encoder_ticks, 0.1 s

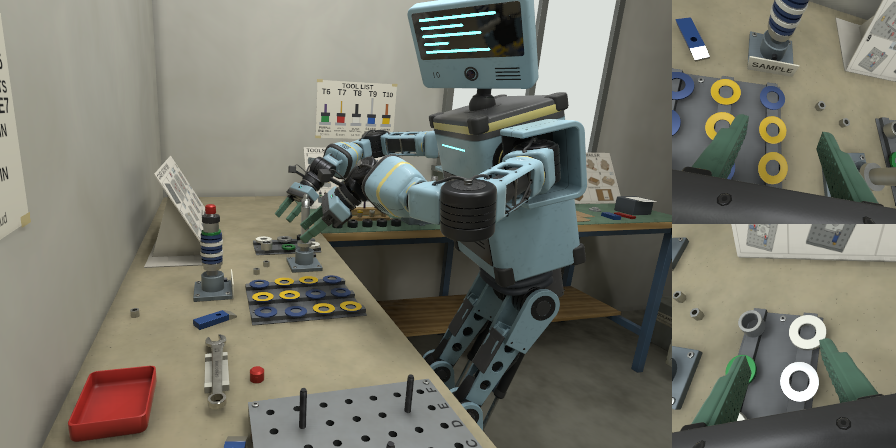R joints 102 54 -100 102 60 -35 -146, 604 -231 102, 62 35 -70, 49 -87 0, 66. L joints 94 46 -82 119 39 -71 -101, 555 155 161, 71 -15 -69, -5 -99 16, 66. Torso joints 472. Base. Camera 619 1209 463, -13 -96 -26, -99 12 4
3209,2667,908,3205,2726,1653,387,66,3113,2567,1119,3402,2489,1235,902,66,472,0,0,2048

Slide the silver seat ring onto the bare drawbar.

3209,2668,908,3205,2726,1653,386,66,3111,2549,1090,3398,2472,1244,848,66,472,0,0,2048
